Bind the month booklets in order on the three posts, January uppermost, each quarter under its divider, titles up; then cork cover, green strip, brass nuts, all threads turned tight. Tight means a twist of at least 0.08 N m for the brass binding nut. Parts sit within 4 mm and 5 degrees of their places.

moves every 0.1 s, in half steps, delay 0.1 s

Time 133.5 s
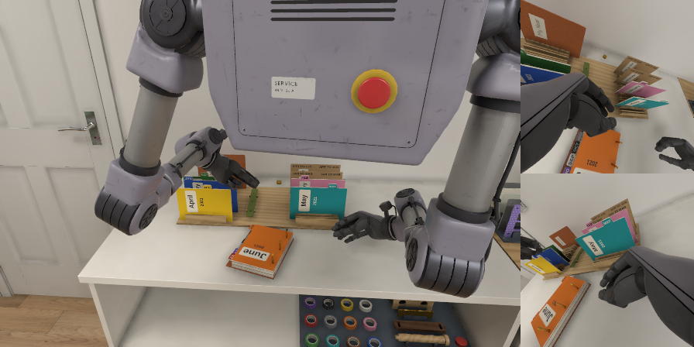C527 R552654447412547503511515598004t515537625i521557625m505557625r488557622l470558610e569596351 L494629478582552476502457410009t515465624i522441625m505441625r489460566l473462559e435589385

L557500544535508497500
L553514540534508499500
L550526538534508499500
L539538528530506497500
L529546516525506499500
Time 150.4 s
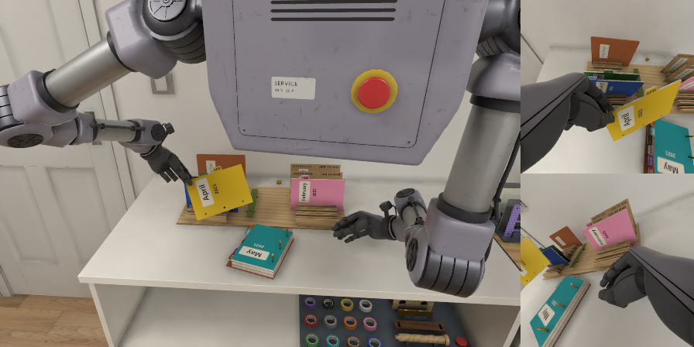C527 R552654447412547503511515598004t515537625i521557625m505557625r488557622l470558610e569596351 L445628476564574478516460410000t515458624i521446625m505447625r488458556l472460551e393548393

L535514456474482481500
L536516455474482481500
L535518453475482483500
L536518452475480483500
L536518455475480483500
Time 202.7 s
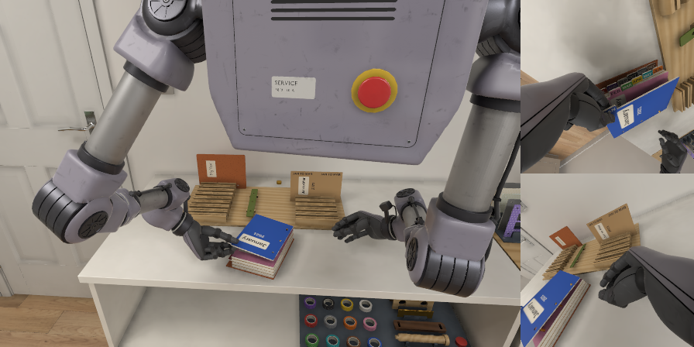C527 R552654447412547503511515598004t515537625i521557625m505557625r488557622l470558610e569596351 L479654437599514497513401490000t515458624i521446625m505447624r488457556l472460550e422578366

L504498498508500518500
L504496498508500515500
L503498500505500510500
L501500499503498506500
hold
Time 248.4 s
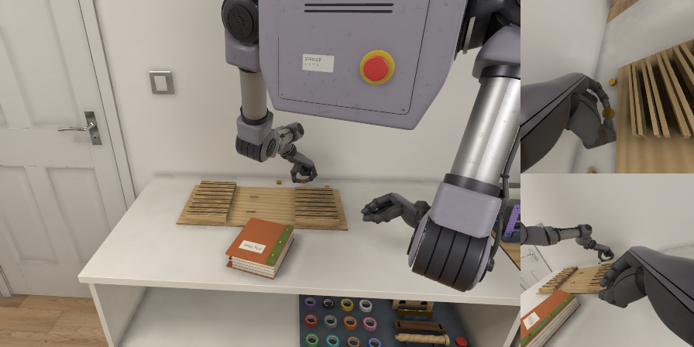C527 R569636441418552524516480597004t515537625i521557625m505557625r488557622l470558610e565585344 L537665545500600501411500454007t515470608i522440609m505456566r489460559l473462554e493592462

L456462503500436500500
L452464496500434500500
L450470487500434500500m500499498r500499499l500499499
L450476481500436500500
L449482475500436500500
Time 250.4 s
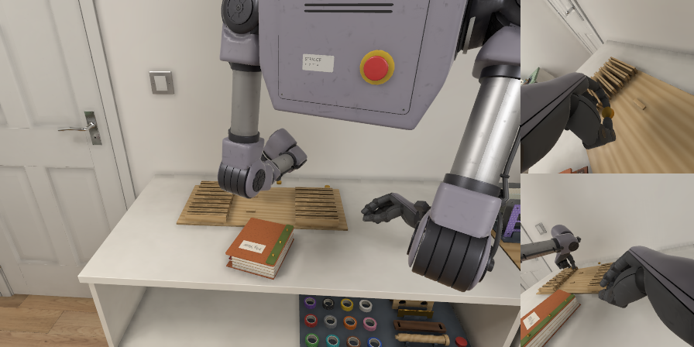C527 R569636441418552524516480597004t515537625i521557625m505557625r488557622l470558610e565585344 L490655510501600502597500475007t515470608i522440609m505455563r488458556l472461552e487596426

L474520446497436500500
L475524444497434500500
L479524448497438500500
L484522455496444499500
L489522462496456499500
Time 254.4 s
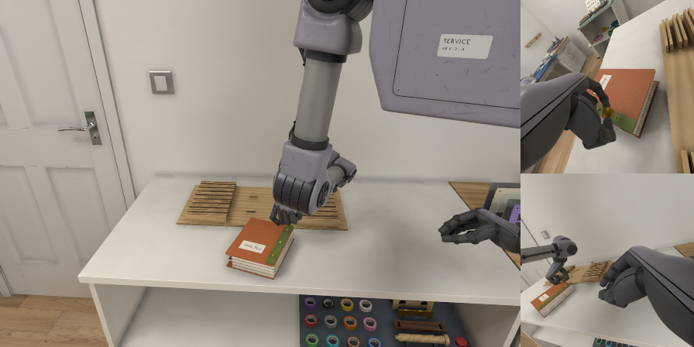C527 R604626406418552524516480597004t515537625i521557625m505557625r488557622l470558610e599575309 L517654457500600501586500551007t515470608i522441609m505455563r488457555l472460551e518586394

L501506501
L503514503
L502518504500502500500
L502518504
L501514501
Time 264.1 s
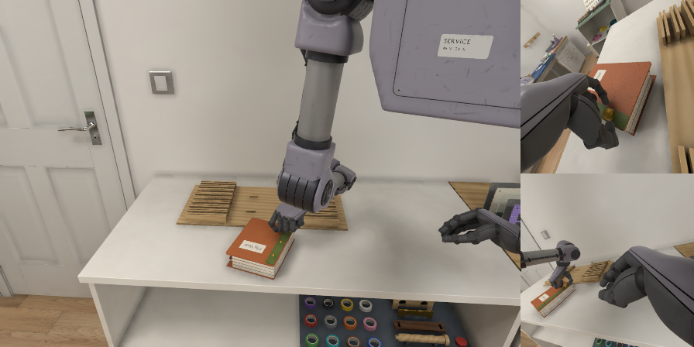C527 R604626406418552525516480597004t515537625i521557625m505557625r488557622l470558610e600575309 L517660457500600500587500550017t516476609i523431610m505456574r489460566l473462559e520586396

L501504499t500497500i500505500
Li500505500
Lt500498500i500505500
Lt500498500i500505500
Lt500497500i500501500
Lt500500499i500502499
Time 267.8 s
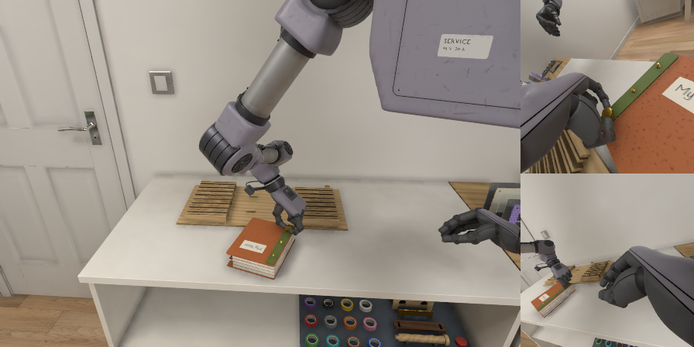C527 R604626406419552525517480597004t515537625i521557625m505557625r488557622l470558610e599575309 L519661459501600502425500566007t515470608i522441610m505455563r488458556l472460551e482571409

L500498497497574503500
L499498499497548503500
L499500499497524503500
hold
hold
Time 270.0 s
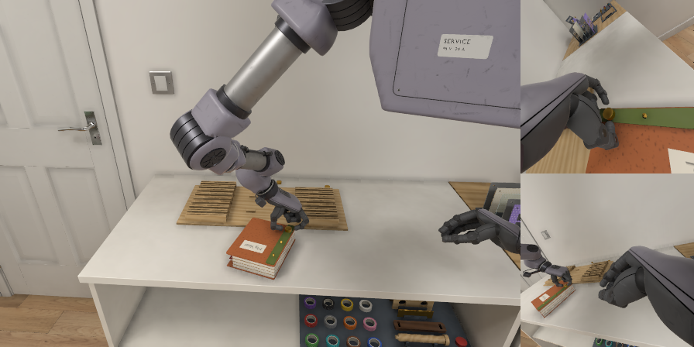C527 R604626406418552524516480597004t515537625i521557625m505557625r488557622l470558610e600575309 L518660459499600499403499475019t515477608i523430609m505456574r489460565l473462559e471562399

L499500499503410500500
L500498500503416500500
L500500500503424500500
L500500497503428500500
L500500497501428501500
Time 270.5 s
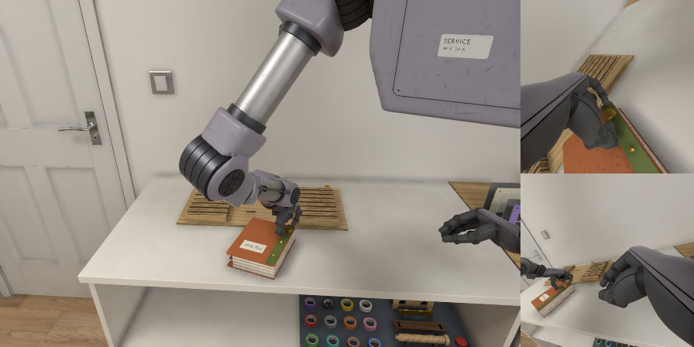C527 R604626406418552524516480597004t515537625i521557625m505557625r488557622l470558610e600575309 L517660459501600499456499410018t515477608i523430609m505456574r489460566l473462560e482567375

L500502497501428501500
L500502497503420503500
L500502497501406501500
L501500499501398501500
L499498499500396503500
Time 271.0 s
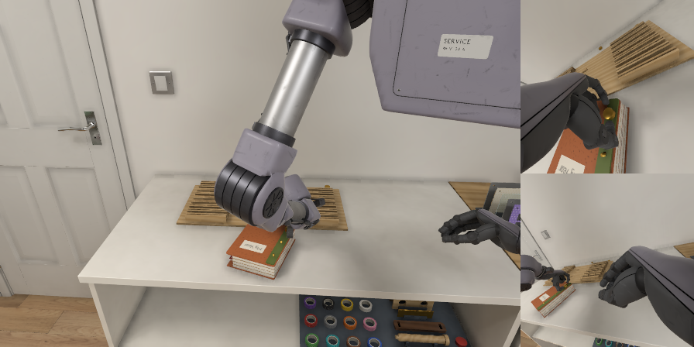C527 R604626406418552525517480597004t515537625i521557625m505557625r488557622l470558610e599575309 L517660458501600500536499407018t515477608i523430609m505456574r489460566l473462560e498574368

L500500497500396503500
L503500497499394501500
L504500498499394501500
L503500497499396501500
L503500497499394501500
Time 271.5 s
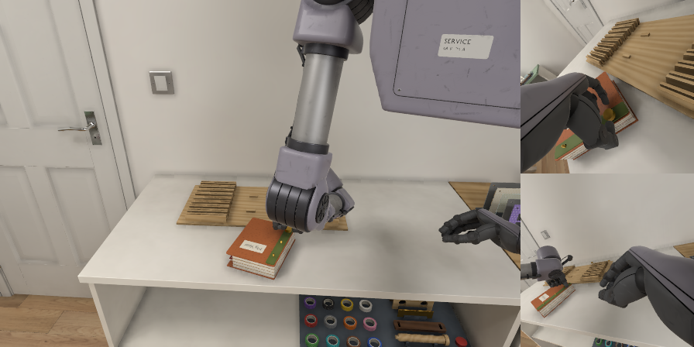C527 R604626406418552525517480597004t515537625i521557625m505557625r488557622l470558610e599575309 L517660458501600501598499478018t515477608i523430609m505456574r489460566l473462560e517583379

L504500498497396500500
L504498498496408502500
L503498500496432502500
L501500499497456500500
hold
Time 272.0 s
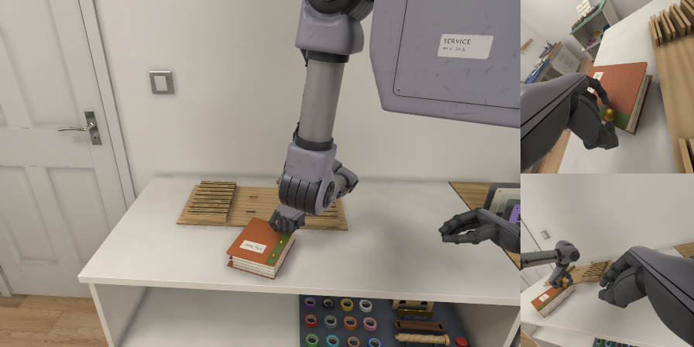C527 R604626406418552525517480597004t515537625i521557625m505557625r488557622l470558610e599575309 L518660457500600501589500547018t515477608i523430609m505456574r489460566l473462560e520586393

hold
hold
L501500501
L503502500t500497500i500503500
L503506500t500496500i499505500
L503506500t500496500
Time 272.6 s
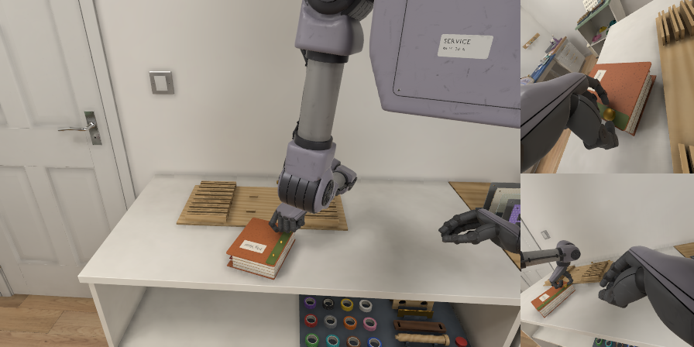C527 R604626406418552525516480597004t515537625i521557625m505557625r488557622l470558610e600575309 L518660457500600500587500549018t515476608i523431609m505456574r489460566l473462560e520586395

L501504501t500497500i500505500
Li500505500
Lt500498500
Lt500498500i500499500
Lt500497500
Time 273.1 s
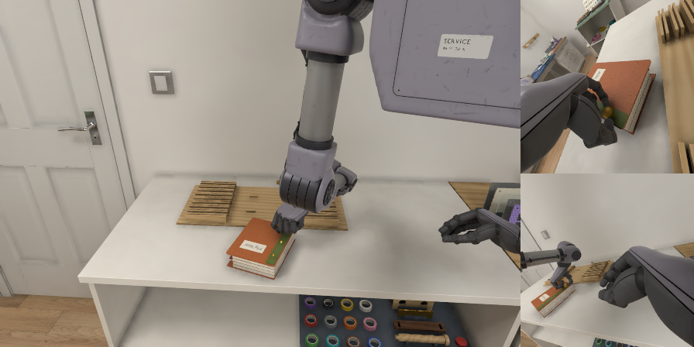C527 R604626406418552524516480597004t515537625i521557625m505557625r488557622l470558610e600575309 L518661457500600500587500549009t515471608i522438610m505456574r489460566l473462560e521586396

Lt500499500
Lt500497498i499506498m500500499r500500499l500500499
Lt501493497i499511496m500500497r500500497l500500497
L500500500500504500500t501489495i499513494
L500500500500520500500m500500497r500500497
L500500500500542500500t502488495i499512494m500500497r500500497l500500498
L499500501500570500500m500500497l500500498
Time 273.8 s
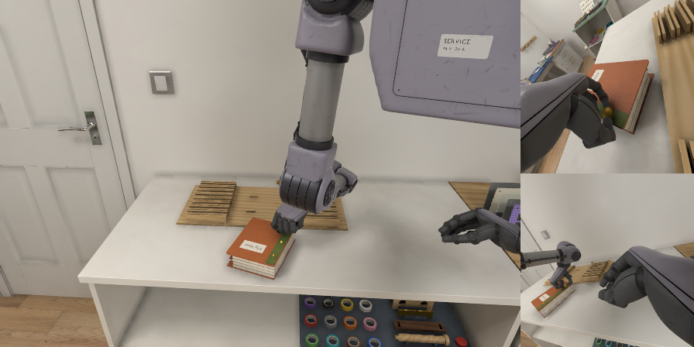C527 R604626406418552524516480597004t515537625i521557625m505557625r488557622l470558610e599575309 L518661457500600500590500544006t515469607i522439609m505456571r489460563l473462557e521586394

L499500501500592500500t503489496m500500497r500500497l500500498
L499500501500602500500m500500497r500499497l500500498
L497500503501606499500
L499500504501604499500m500500497r500499497l500499498
L499500504501606499500
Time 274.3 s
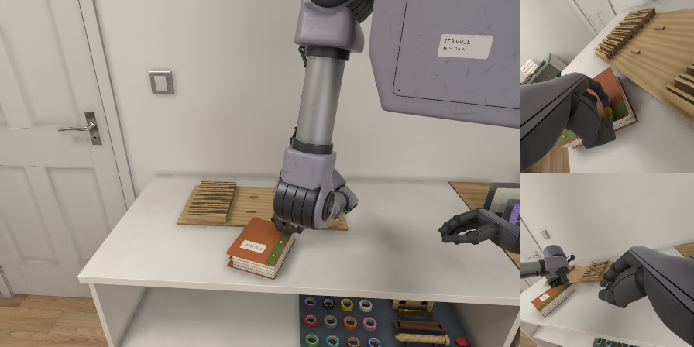C527 R604626406418552524516480597004t515537625i521557625m505557625r488557622l470558610e600575309 L517661458500600499593500464006t515469608i522439609m505456566r488459559l473462554e516583377

L502500504501604499500
L502500504501606499500m500499498r500499499l500499498
L502500504500602497500
L503500503500602497500
L503500503501592499500
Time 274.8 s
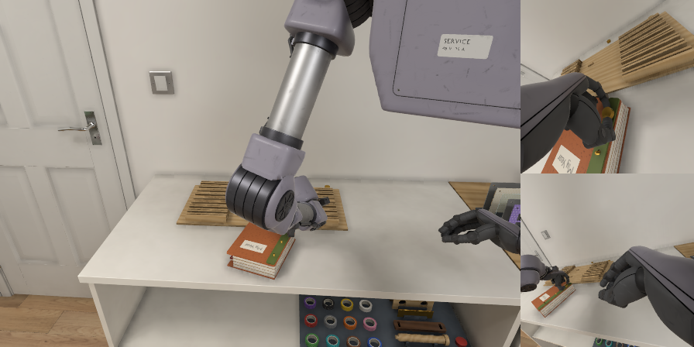C527 R604626406418552524516480597004t515537625i521557625m505557625r488557622l470558610e600575309 L517661458500600499521499402007t514469608i522439609m505455563r488458556l472461551e496574368

L503500503501578499500
L503500503500570500500
L503500503500570500500
L503500503500570500500
L504500501497576500500
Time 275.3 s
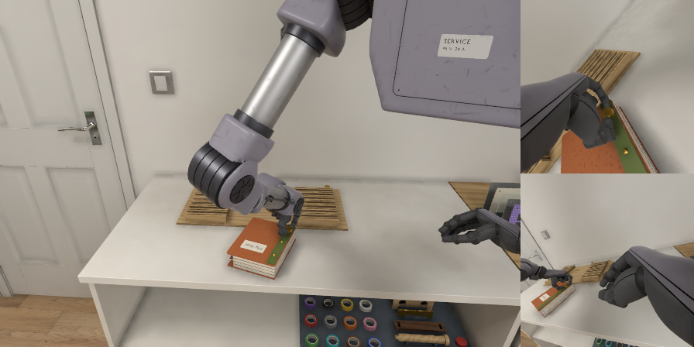C527 R604626406418552525516480597004t515537625i521557625m505557625r488557622l470558610e600575309 L517661459500600500449500414007t515469608i522439609m505455563r488458556l472461551e481568376

L504502501497582500500
L504502498499590499500
L504500498499598499500
L504500498497602500500
L506500497497606500500
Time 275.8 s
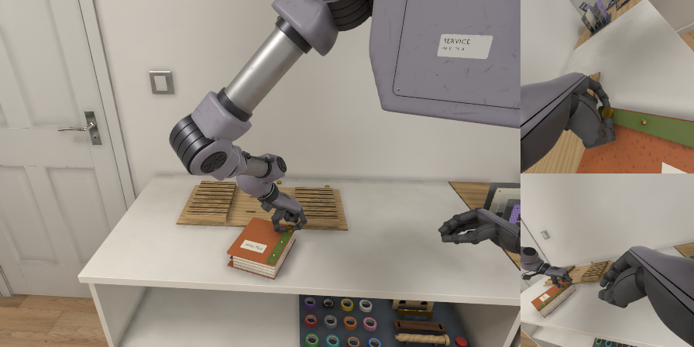C527 R604626406418552525517480597004t515537625i521557625m505557625r488557622l470558610e599575309 L518661459500600501403500476007t515469608i522440609m505455563r488458556l472461551e471563396

L504500496497606500500
L504500496497606500500
L501500496499604501500
L501500496499600501500
L501500496497582503500
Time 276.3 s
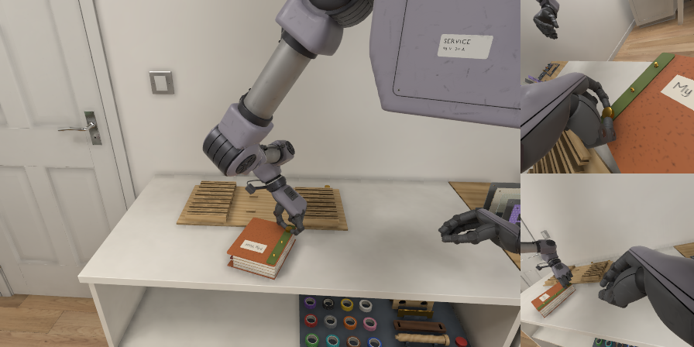C527 R604626406419552525517480597004t515537625i521557625m505557625r488557622l470558610e599575309 L519661459501600501427500568007t515469608i522440609m505455563r488458556l472461551e485573411

L500500497497558503500
L500500497497530503500
hold
L499500499500502503500
hold
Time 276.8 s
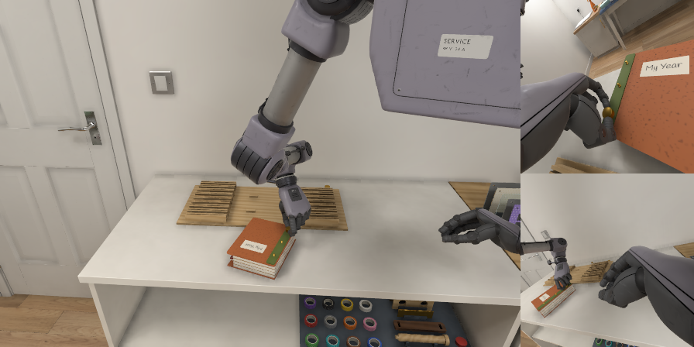C527 R604626406418552525517480597004t515537625i521557625m505557625r488557622l470558610e599575309 L519661458501600500464501593007t515469608i522440609m505455563r488458556l472461551e497579413

hold
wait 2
L499500499t502492497i499508496r500499499l500499500
Lt502495498i500505498
L497500497
hold
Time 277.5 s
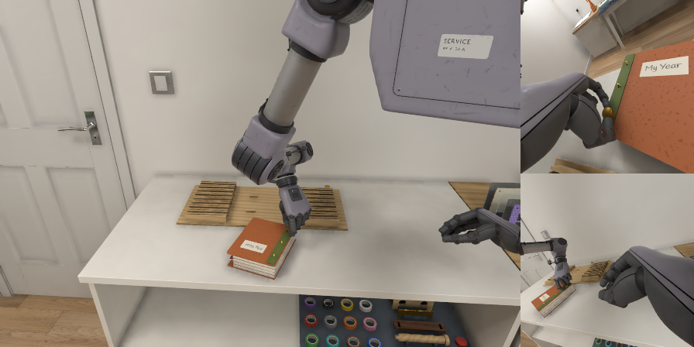C527 R604626406418552525516480597004t515537625i521557625m505557625r488557622l470558610e600575309 L519661458500600500465500593007t515470608i522440609m505455563r488457555l472460551e497579413

Li500505497
Lt502493497i500506497
L499500499t501496499i500503499
Lt500500501i500500501
L499500499500498500500t500501500i500499500
L499498499500496500500t500501500
L500496500500484500500t500501499i500499499
L500496500500468500500t500501500i500498500
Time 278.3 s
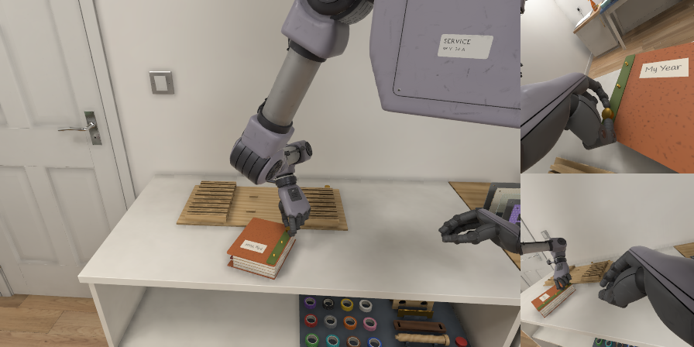C527 R604626406418552525516480597004t515537625i521557625m505557625r488557622l470558610e600575309 L519661458500600500462500592010t515472609i522439610m505455563r488457555l472460551e496578413

L500496503500442500500t501506501i501494500m500500501r500501501l500500501
L500498503500416500500t501507500i501493500m500501505r500501505l500501504
L497498503500400500500t501504500m500502507r500501505
L497498503501394499500t500500499m500502508r500501505l500501504
L497498503501392499500i500499500m500500506r500501505l500501504
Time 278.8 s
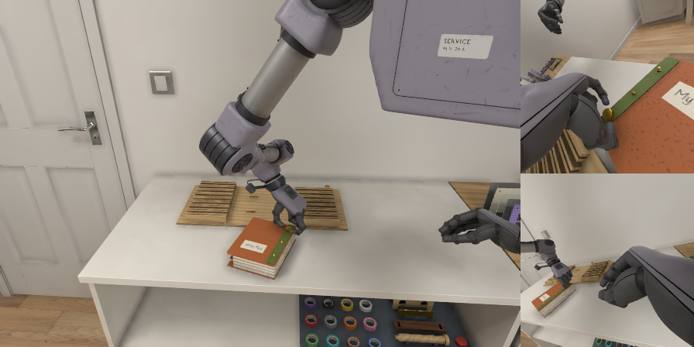C527 R604626406418552524516480597004t515537625i521557625m505557625r488557622l470558610e600575309 L519660459499600499412499547019t516478609i523431610m505457569r488458560l472461555e482571409

L497500503501394499500m500499504r500501505l500501504
L499500501501396499500r500501504l500501503
L497500500503398500500l500501502
L497500500503402500500m500500501r500501501
L499500499503410500500
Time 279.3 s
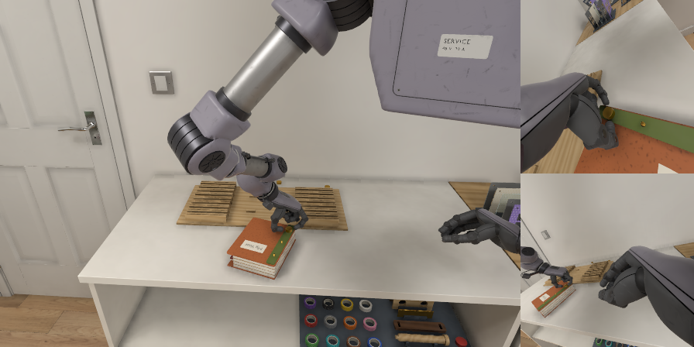C527 R604626406418552524516480597004t515537625i521557625m505557625r488557622l470558610e600575309 L517660459499600498411498454018t515477608i523431610m505456574r489460565l473462559e471562394

L500498500503418500500
L500498500503424500500
L500500500504426501500
L501500499503424503500
L503500497501426501500
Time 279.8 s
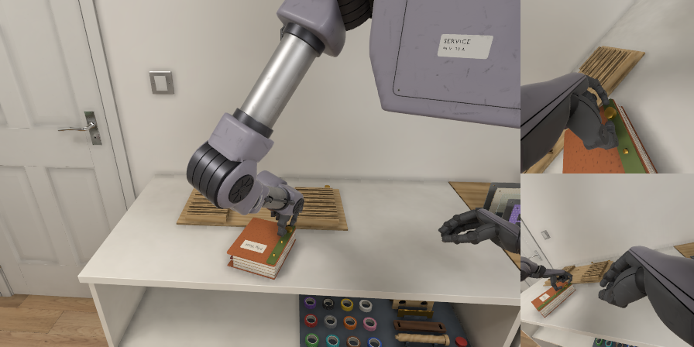C527 R604626406418552524516480597004t515537625i521557625m505557625r488557622l470558610e599575309 L517660459500600499473499404018t515477608i523431610m505456574r489460566l473462560e486569372

L500500500501416501500
L499502499501402501500
L501500499501394501500
L501500499501396501500
L501500499500396503500
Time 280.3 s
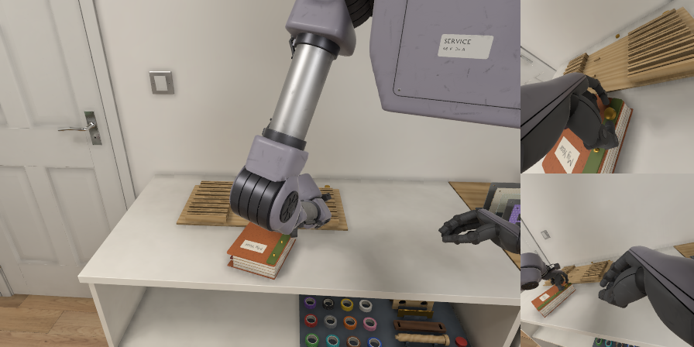C527 R604626406418552525517480597004t515537625i521557625m505557625r488557622l470558610e599575309 L517660458501600500558499419018t515477608i523431610m505456574r489460566l473462560e504577369

L503500497499396501500
L503500497499394501500
L503500497499394501500
L504500498499396501500
L506500500497398500500
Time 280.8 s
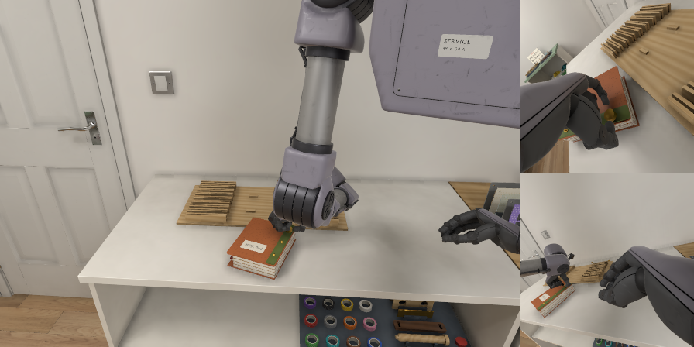C527 R604626406419552525517480597004t515537625i521557625m505557625r488557622l470558610e599575309 L517660457501600501600499493018t515477608i523431610m505456574r489460566l473462560e517584380

L504498501496414502500
L503498500496436502500
L501500499497464500500
hold
hold
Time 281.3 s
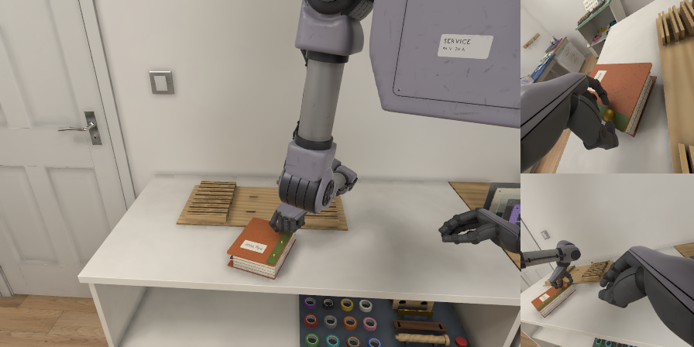C527 R604626406418552525517480597004t515537625i521557625m505557625r488557622l470558610e599575309 L518660457500600500587500550018t515477608i523431610m505456574r489460566l473462560e520586396

L500500500499500499500
hold
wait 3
L501500501
hold
hold
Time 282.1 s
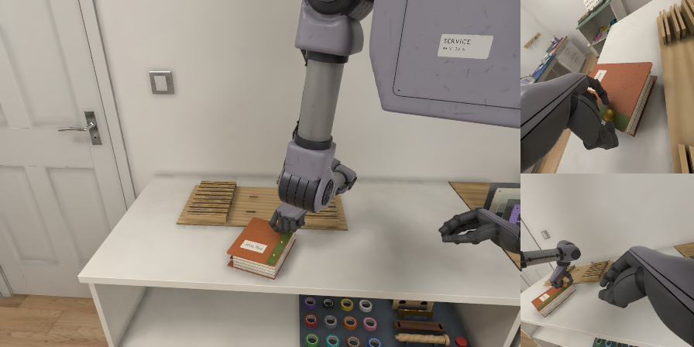C527 R604626406418552525516480597004t515537625i521557625m505557625r488557622l470558610e600575309 L518660457500600500587500550018t515477608i523431610m505456574r489460566l473462560e520586396

hold
L503504500t500497500i500503500
L506506500t500495500i499505500
hold
L500502500i499505500
L500502500i499505500
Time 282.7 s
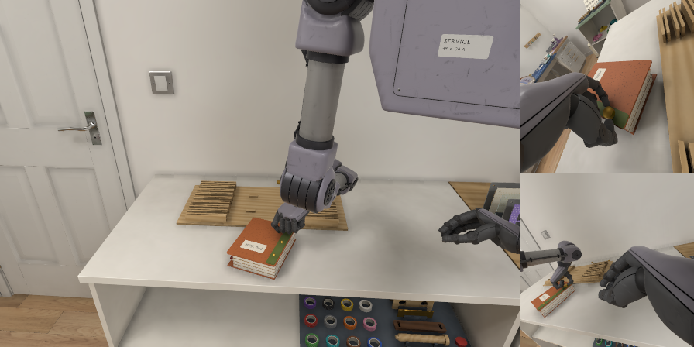C527 R604626406418552525516480597004t515537625i521557625m505557625r488557622l470558610e600575309 L519661457500600500587500550012t515473608i522435610m505456574r489460566l473462560e521586396

L500502500t500499500i500505500
Lt500498500i500501500
Lt500497500i500499499
Lt500501500i500502499
L500500500500502500500t501493497i499510495m500500498r500500499l500500499
L500500500t502485493i499517491m500500497r500500497l500500497
Lt503479489i498520487m500500497
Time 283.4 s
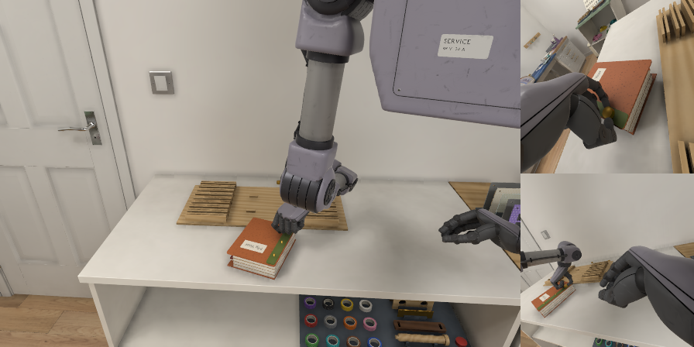C527 R604626406418552525516480597004t515537625i521557625m505557625r488557622l470558610e600575309 L518661457500600500587500550008t515471608i522439609m505456574r489460566l473462559e521586396

Lm500500497r500500497
L503498500500504500500t504479490i498520487m500500497r500500497l500500498
L500498500500518500500m500500497l500500498
L500500500501538499500m500500497r500500497l500500498
L499500501501564499500m500500497r500499497l500500498
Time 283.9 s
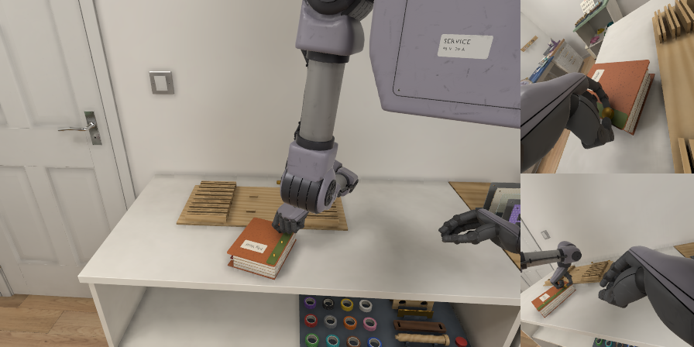C527 R604626406418552524516480597004t515537625i521557625m505557625r488557622l470558610e600575309 L518661457500600500591500541005t512468608i522440609m505456569r489460561l473462555e521586393

L499500501500586500500
L499500501501596501500t507480490m500500497r500499498l500499498
L499500501501600501500
L499500501500596500500m500499497r500499498l500499498
L497500503501598499500
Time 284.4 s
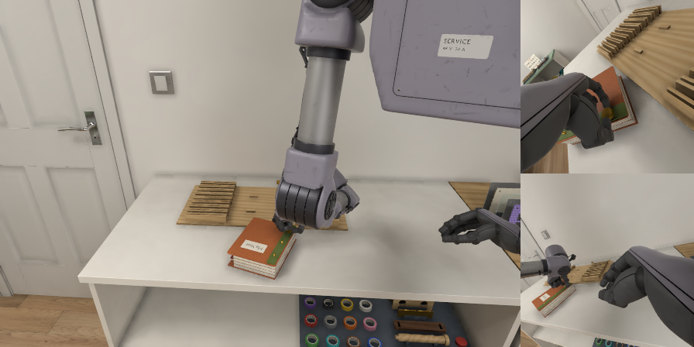C527 R604626406418552524516480597004t515537625i521557625m505557625r488557622l470558610e600575309 L518661458500600500595500470005t512469608i522440609m505456565r488459557l473462553e517583378

L497500503501596499500
L499500501500598500500t507480489r500499499l500499499
L500500503500598500500
L500500503500596497500
L500500503500588497500
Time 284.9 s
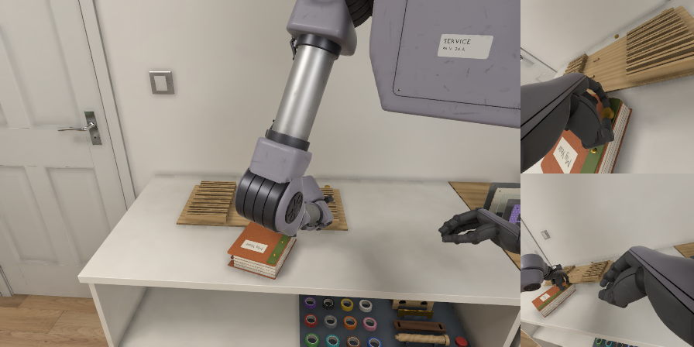C527 R604626406418552524516480597004t515537625i521557625m505557625r488557622l470558610e600575309 L518661458499600500524500403006t512469608i522440609m505455563r488457555l472460551e496573368

L501500501501582499500
L501500501500578500500
L500500503499572499500
L500500503499570499500
L501500501500570500500t508479489l500499500
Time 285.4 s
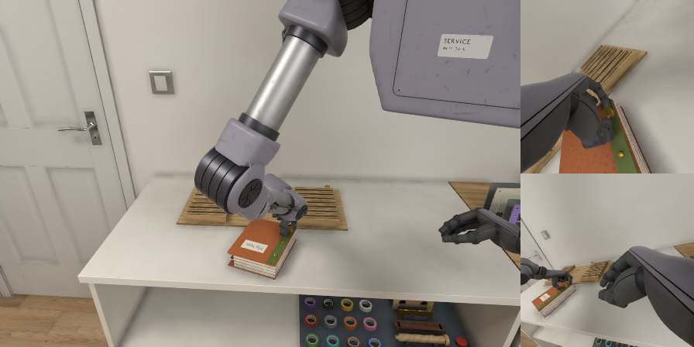C527 R604626406418552524516480597004t515537625i521557625m505557625r488557622l470558610e600575309 L518661459500600500458500409006t513469608i522440609m505455563r488457555l472460551e484569374

L503500500500562500500
L503500500497552500500
L503498500497534500500
hold
hold
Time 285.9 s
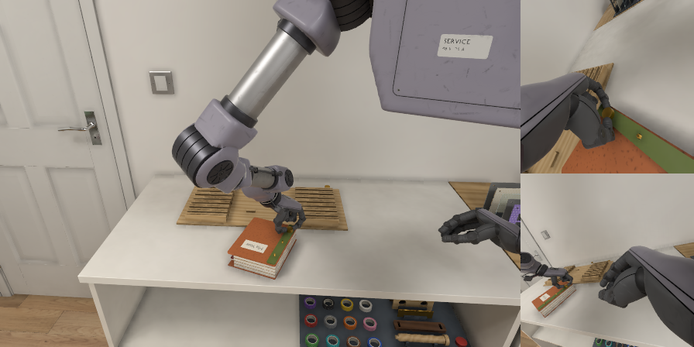C527 R604626406418552525517480597004t515537625i521557625m505557625r488557622l470558610e599575309 L518661459500600501418500442006t514469608i522440609m505455563r488457555l472459551e474564386

L500500500499500499500
hold
hold
L500500500500502500500
L500500500500510500500
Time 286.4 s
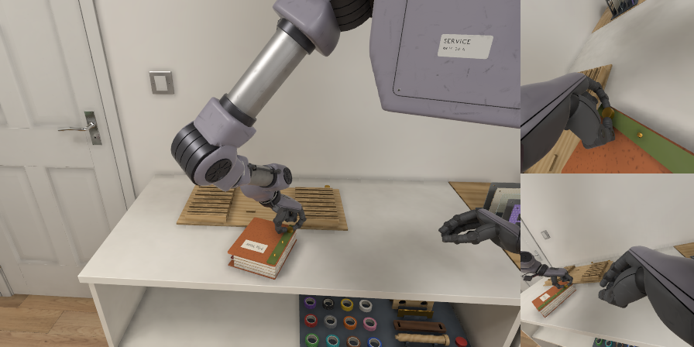C527 R604626406418552525516480597004t515537625i521557625m505557625r488557622l470558610e599575309 L519661459500600500418500443006t514469608i522440609m505455563r488457555l472459551e474564387

L500500500500520500500
L500500500500524500500
L500500500500524500500
L501500499500524500500
L501500499500524500500
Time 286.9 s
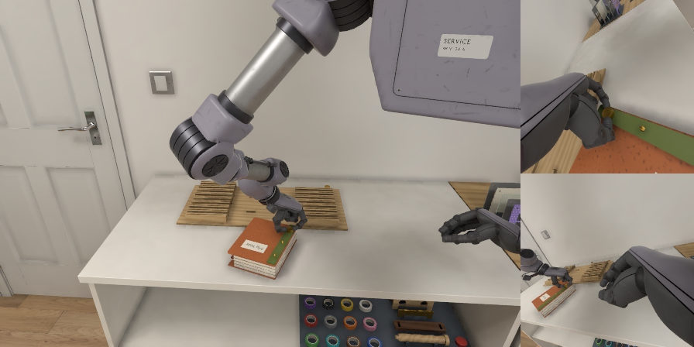C527 R604626406418552525516480597004t515537625i521557625m505557625r488557622l470558610e600575309 L519661459501600500409501460006t514469608i522440609m505455563r488457555l472459551e472563393

L500500500499524501500
L500500500499524501500
L501500499500526500500
L501500499500524500500
L500500500500524500500
